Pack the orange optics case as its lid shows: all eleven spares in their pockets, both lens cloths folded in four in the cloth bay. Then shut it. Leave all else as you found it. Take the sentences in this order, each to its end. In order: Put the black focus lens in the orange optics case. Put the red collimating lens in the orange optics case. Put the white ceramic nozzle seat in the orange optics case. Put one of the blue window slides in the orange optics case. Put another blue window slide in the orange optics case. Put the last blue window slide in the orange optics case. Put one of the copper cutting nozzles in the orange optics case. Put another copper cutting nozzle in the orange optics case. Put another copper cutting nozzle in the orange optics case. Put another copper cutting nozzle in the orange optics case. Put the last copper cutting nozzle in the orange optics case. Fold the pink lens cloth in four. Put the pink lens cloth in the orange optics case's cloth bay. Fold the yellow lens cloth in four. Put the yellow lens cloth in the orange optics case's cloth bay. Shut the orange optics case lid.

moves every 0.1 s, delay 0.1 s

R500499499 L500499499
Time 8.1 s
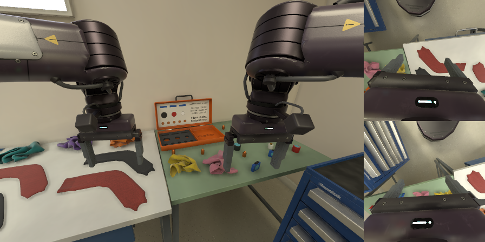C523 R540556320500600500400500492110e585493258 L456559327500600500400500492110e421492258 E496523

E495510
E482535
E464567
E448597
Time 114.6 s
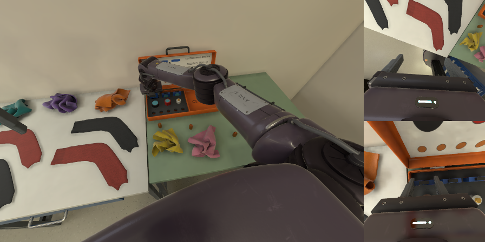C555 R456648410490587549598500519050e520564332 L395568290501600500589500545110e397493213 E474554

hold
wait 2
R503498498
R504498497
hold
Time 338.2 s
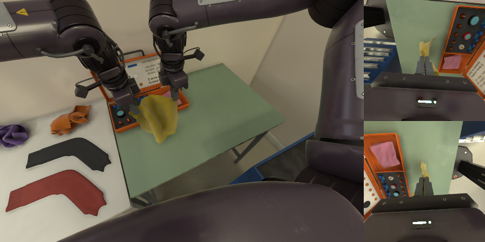C555 R493594349500600500548500412003e559508318 L460594333511599504458501591002e401514275 E484554

R526472504500503500500e513482484 L519471504497498507500e547468503
R521477503 L515477503498498506500e538478502
R514484502500501499500 L509484502499499504500e528487501
R506492501 L503492501e516494500
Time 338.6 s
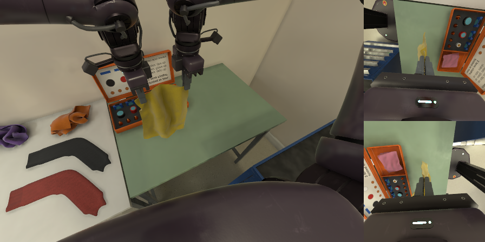C555 R503583352499600500545500411003e566501311 L467583335500600501456500590002e418500276 E484554

Le506499501
hold
hold
L501500498500500500500
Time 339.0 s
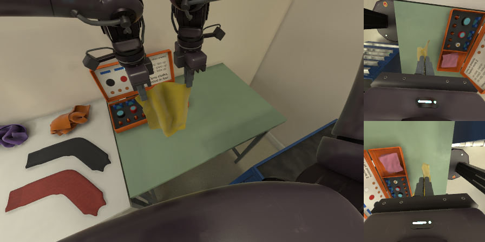C555 R504582352500600500545500411003e567500310 L468581335500600500456500590002e422498275 E484554

hold
hold
hold
hold
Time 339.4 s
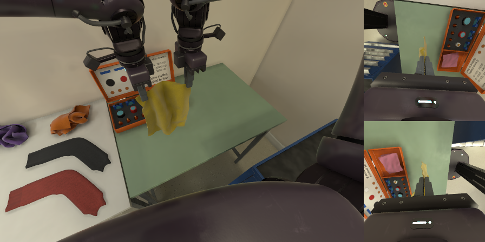C555 R504581352500600500545500411003e567500310 L468581335500600500456500590002e422498275 E484554

L499499498
hold
hold
hold
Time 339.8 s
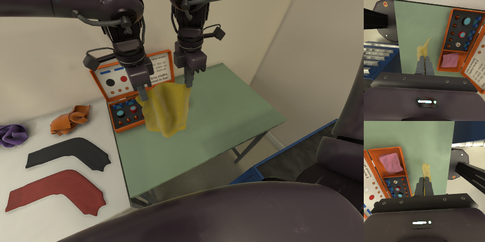C555 R504581352500600500545500411003e567500310 L468581335500600500456500590002e422498275 E484554

hold
hold
hold
hold
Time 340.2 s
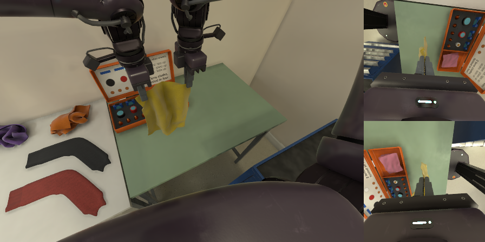C555 R504582352500600500545500411003e567500310 L468581335500600500456500590002e422498275 E484554

hold
hold
hold
hold
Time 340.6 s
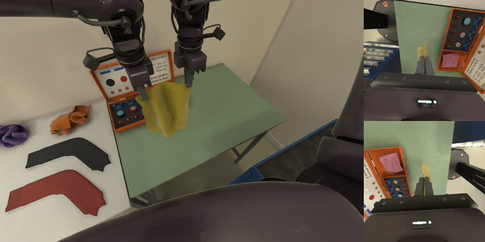C555 R504582352500600500545500411003e567500310 L468581335500600500456500590002e422498275 E484554

hold
hold
hold
hold
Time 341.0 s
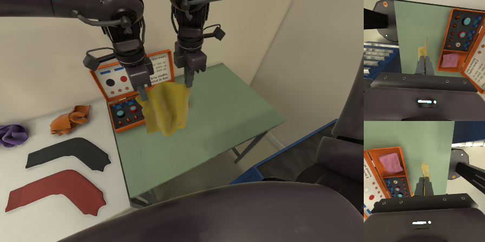C555 R504582352500600500545500411003e567500310 L468581335500600500456500590002e422498275 E484554

hold
hold
hold
hold
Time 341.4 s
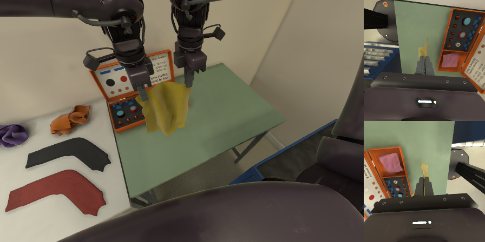C555 R504582352500600500545500411003e567500310 L468581335500600500456500590002e422498275 E484554

hold
hold
hold
hold
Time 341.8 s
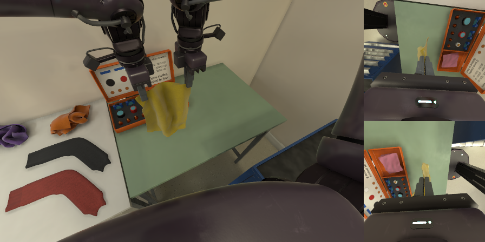C555 R504582352500600500545500411003e567500310 L468581335500600500456500590002e422498275 E484554

hold
hold
hold
hold
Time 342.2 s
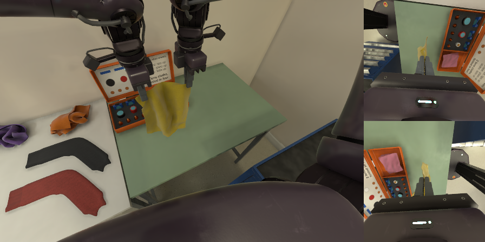C555 R504582352500600500545500411003e567500310 L468581335500600500456500590002e422498275 E484554

hold
hold
hold
hold
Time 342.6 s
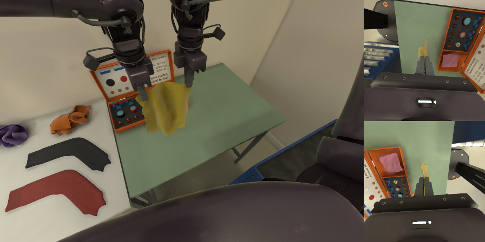C555 R504582352500600500545500411003e567500310 L468581335500600500456500590002e422498275 E484554

hold
hold
hold
hold
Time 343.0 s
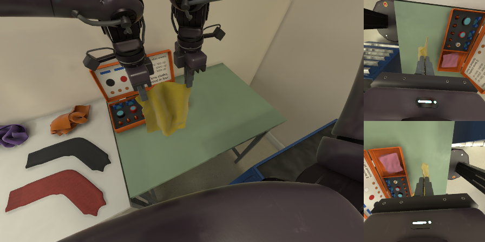C555 R504582352500600500545500411003e567500310 L468581335500600500456500590002e422498275 E484554

hold
hold
hold
R505501496 L502500495499500501500
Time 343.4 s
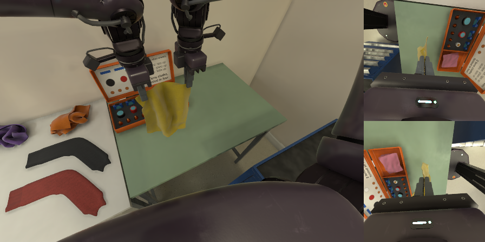C555 R504582352500600500545500411003e567500310 L468581335500600500456500590002e422498275 E484554

R511502493 L506501490499500502500
R518504489 L511501485499499503500
R523505486 L514502482498499504500e514494500
R524507486 L514504482498500504500e519491498
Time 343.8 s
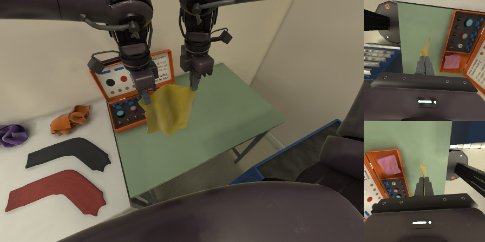C555 R510583349500600500545500411003e572501309 L472582331497600498455500589002e424498275 E484554

R522508487 L513505482498500504500
R519508488 L511506484498500504500
R516508489 L509507486498500504500
R513508491 L508507488497500504500
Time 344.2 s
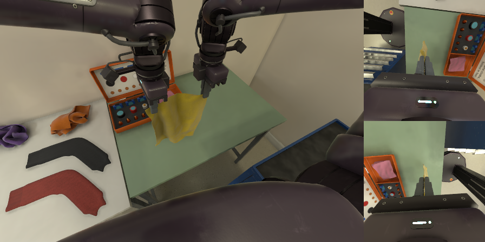C555 R519587344500600500545500411003e582504307 L477585324490599495456500590002e430495275 E484554

R511509491 L507507489498500504500
R510509491 L506507490499500503500
R508509492 L505508490
R506509493 L504510491
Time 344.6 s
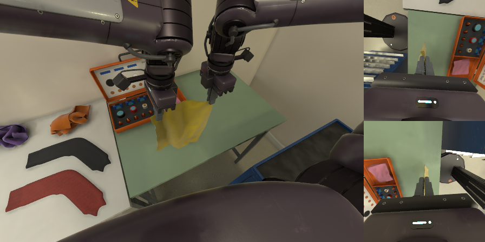C555 R525592340500600500545500410003e589508305 L481589319485599493456500590002e435496277 E484554

R505511494 L503511493
R503512495e503504501 L502512495500499500500
R502513497e501503502 L501514497
R499515502e497504506 L499516501
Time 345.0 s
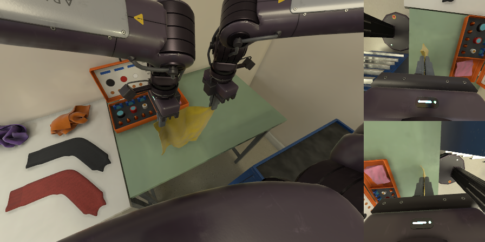C555 R527597339500600500545500411003e591509305 L482593318484598492455500590002e435498279 E484554

R496518506e492505510 L496518506
R493518511e488505513 L492519511500500500500
R491518515e486505514 L490519515
R490518516 L491517516
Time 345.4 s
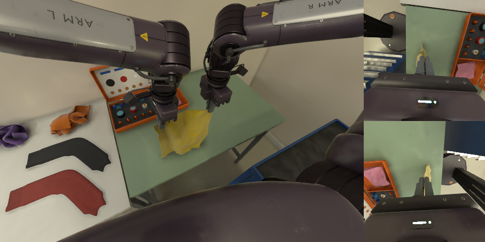C555 R524606344500600500545500411003e586512310 L479603323484598492456500590002e436504284 E484554

R491517516e487511515 L491516515
R491515516e489515515 L491515516
R491514516 L491515517
R490514517 L490515518
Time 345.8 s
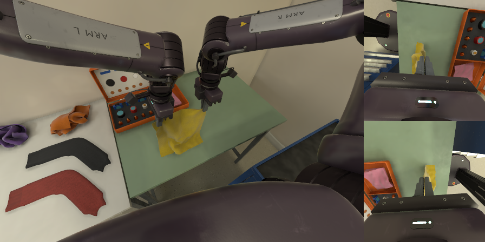C555 R521613351500600500545500411003e581516316 L476610330484598492456500590002e437508287 E484554

R489514519e484513514 L489514518
R489514520e485518515 L489514519
R489513520 L489513520
R489512521 L488513521e503522511
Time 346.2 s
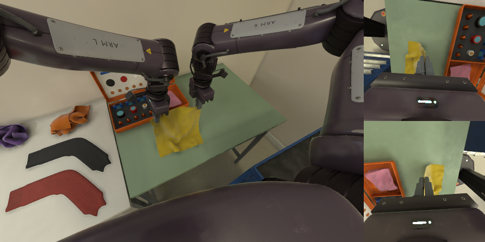C555 R517619359500600499545499411003e576521320 L472616338484598492456500590002e439513290 E484554

R487511522 L487512522e501526512
R486511523 L487511523e506523510
R487510523 L487510523e511520508
R491507518e482517508 L490508518e510519507
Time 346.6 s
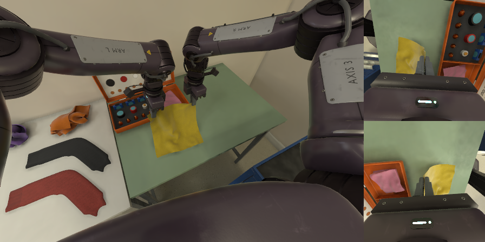C555 R511625370500600499545499411003e566525325 L467622349485598492456501590002e441521294 E484554

R493504512 L493504512e506517506
R497501505 L496501505
R498499500
hold
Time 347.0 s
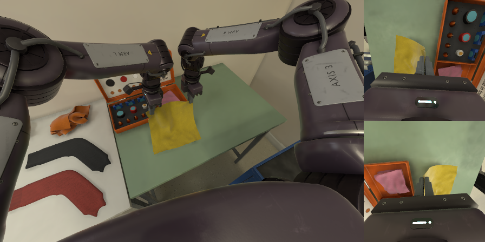C555 R509627375500600499545499411003e560530327 L464624354484598492456500590002e443527295 E484554

hold
R500499499
hold
R499499499 L498500497
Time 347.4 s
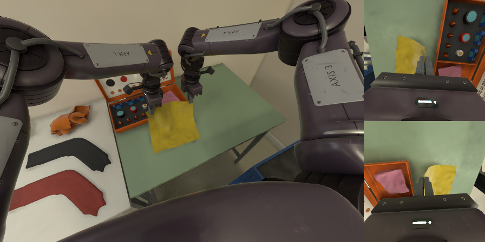C555 R509627375500600500545500411003e560530327 L464624354484598492456500590002e443527296 E484554

hold
hold
L499500498
hold
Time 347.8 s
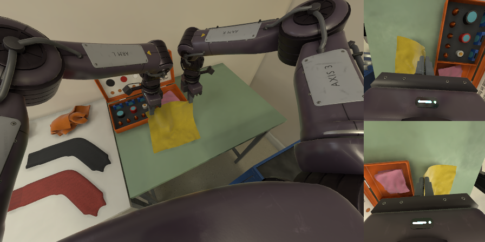C555 R509627375500600500545500411003e560530327 L464624354484598492456500590002e442527296 E484554

hold
R499503498500501500500 L497503499
R499507498 L495507500500501501500
R498511497500502500500 L494512500499502501500
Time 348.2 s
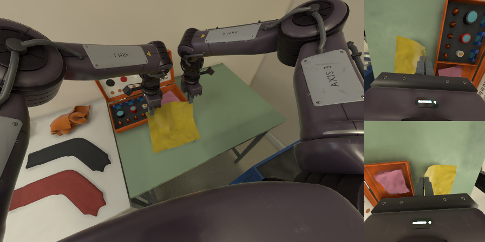C555 R509628375500600500544500410003e560530327 L463625354484598492456500590002e442527296 E484554

R498514495 L494515500499502501500
R499514493501502500500 L494515499500502501500
R500513492501503500500 L494514497501503502500e499517504
R501510491502503501500 L496511494502503502500e494511502
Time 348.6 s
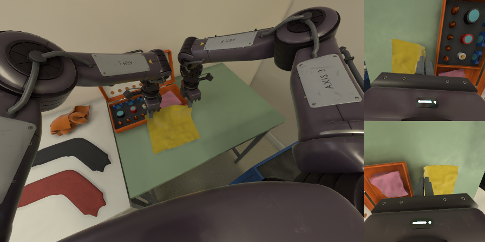C555 R508634373500600500541500409003e560534328 L461632354482598492459500591002e443532297 E484554

R502508489504502502500 L497509491504502503500
R505506484507502503500 L501507486506502503500
R507505481508502503500 L505507481507502503500
R507505480508502503500 L506506479508502503500
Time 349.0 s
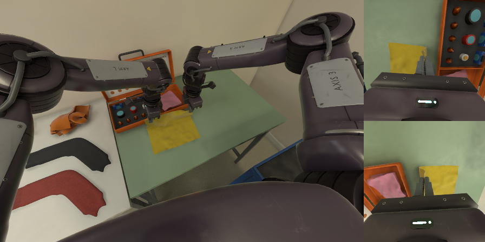C555 R510638368497600508538508408003e567535327 L461636350477597499463492592002e439533297 E484554

R506506480507502503500 L505507479508502502500
R505507482507501503500 L504508481508501502500
R505508484507500503500 L504510483507500502500
R505510484507500503500e517514495 L505511484507500501500
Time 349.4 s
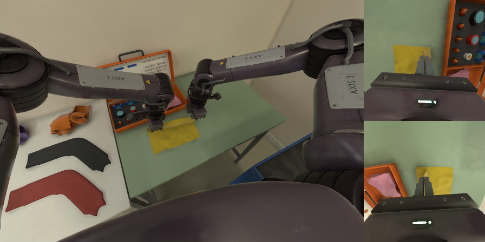C555 R513641360492598519535521409003e578537324 L463640342474596512465479591002e433531296 E484554

R505511485507500502500e516515495 L504512485508501501500
R504510486507500503500 L503512485508501502500
R503510486507500503500 L503512486507500502500
R503511487507500502500 L503512487507500501500e502512503
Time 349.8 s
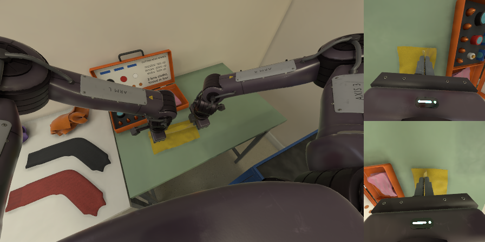C555 R515646354488595530534532411003e586542322 L465645336472593522467468589002e433532297 E484554

R503511489507500502500e510513496 L503512488507501501500e499517503
R502511490506500503500e514518495 L502512490507501501500
R502511490506500503500e512516494 L502512490507501501500
R502510491506500502500e510517493 L502511491507501501500
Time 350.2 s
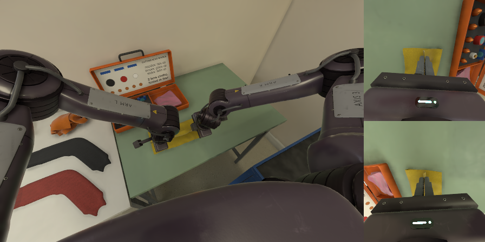C555 R516652349484590540532543415003e592548318 L467651331470589533468458585002e434539298 E484554

R502510492506500502500e512517493 L501510492507501501500
R501508494505500502500e508512494 L501508494506500501500
R500505495504500501500 L500506495504500501500
R500502498 L499502498
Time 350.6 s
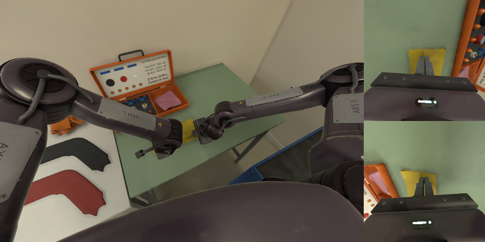C555 R517656347482587546531550419003e595554316 L467655329469586541469450581002e437542299 E484554

R500500499
hold
hold
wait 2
R498499499
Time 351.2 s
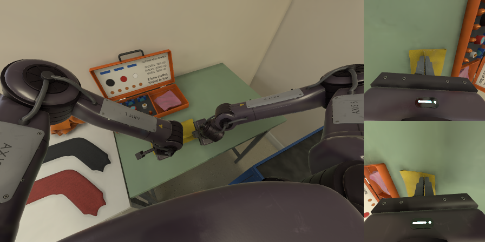C555 R517656347482587547531550419003e596554316 L467655329469586541469450581002e438542299 E484554

hold
hold
hold
R500500497500499500500 L500499495500499500500
R500500495500498500500 L501499492500498500500
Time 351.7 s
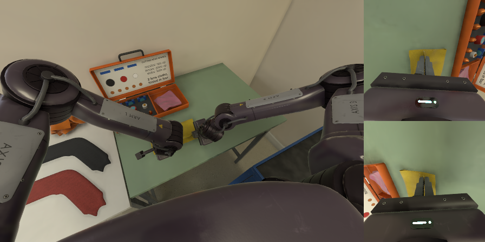C555 R517656347482587547531550419003e595554316 L467655329469586541469450581002e438542299 E484554

R501499494500498500500 L502500491501498500500
R501499495500498500500 L501500492501498500500
R500499497
R500499498
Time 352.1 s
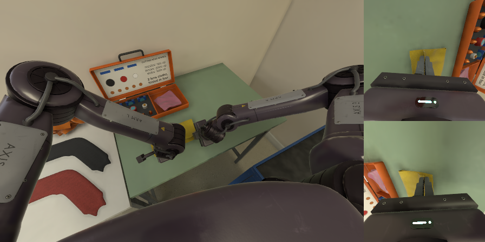C555 R517656345481587546533550420003e597554315 L468655326468586541467450580002e439543299 E484554

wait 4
L500499499
R499499499
hold
hold
R500499499500500500517 L500499499500500500518
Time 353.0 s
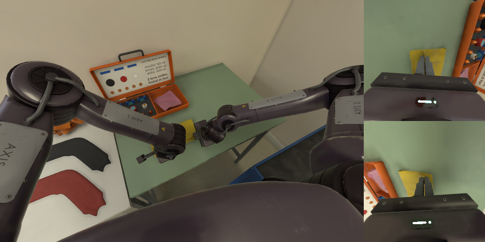C555 R517656345481587546533550420003e597554315 L468655326468586540467450580002e439543299 E484554

hold
L499499499
hold
hold
hold
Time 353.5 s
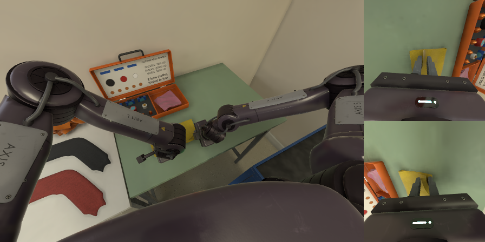C555 R517656345481587546533550420020e597554315 L468655326468586540467450580019e439543299 E484554

hold
hold
R500498497500500500490 L501498496500500499480
R501496495500500500490 L502496494
R502494493500500500490 L503493491499500499500
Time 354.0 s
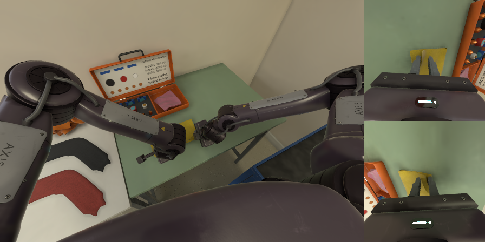C555 R518655344481587546533550420020e597554314 L469655325469586540467450580020e439543299 E484554

R503491491499500499500 L504491489499501498500
R503489491498500499500 L503490491499501498500
R503489492498500499500 L502489494499501498505
R502488493496503499500 L501487497497504497500
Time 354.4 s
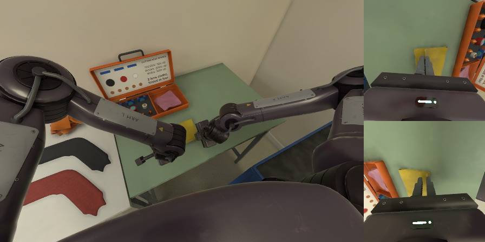C555 R519651341481588544534547419010e600552312 L470651321472588539466453581002e436540299 E484554

R501485493494507499504 L500485499495508496512
R500482492492510498500 L499483501493511495500
R500479493491512497512e483487513 L499481502491513495508
R500478493490513497500e482484513 L499479503491514495500
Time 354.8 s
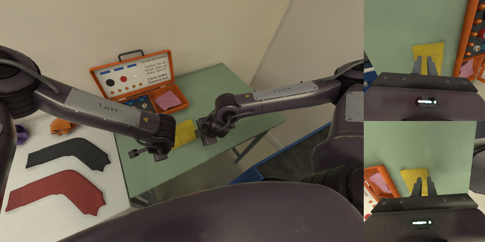C555 R520645339487592537525539411020e598550314 L470644322482592534475462589021e428535296 E484554

R499479494490514497508 L500479505491515494508
R498482494491514497500 L500483506491515494500
R497486495491514498503 L500486508491514495503e483490490
R495491496492515500500e486488507 L500491509492515497500e492493494
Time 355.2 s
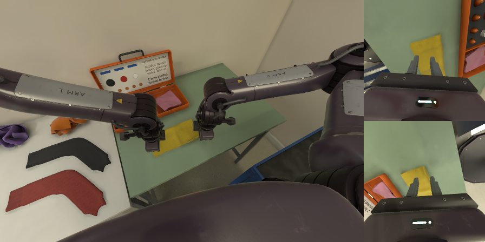C555 R520637336497597525507525403033e591544319 L471637325496597524493476597033e416528291 E484554

R494494497493516502500e487488506 L500494511494517499500e497496497
R493495496494517503500e491495504 L500496513494518500500e503499501
R492496495495518503505e492500504 L500496517494518500505e508498503
R490497495495518503500 L500496519494518500500
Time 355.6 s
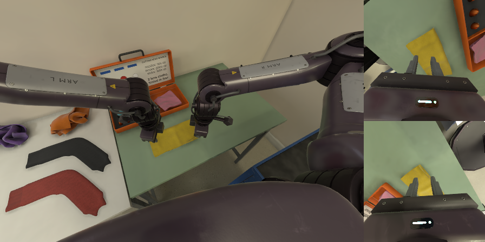C555 R517634335499599514478514404038e586540322 L471634332503599512522488597038e415525290 E484554

R488497496494517503500 L500496520494518500500
R488497496494517503500e490494504 L502497520494518500500
R487498495495517503505e489491504 L502498519494518500505
R487498495496517503500e489498504 L503499517495518500500
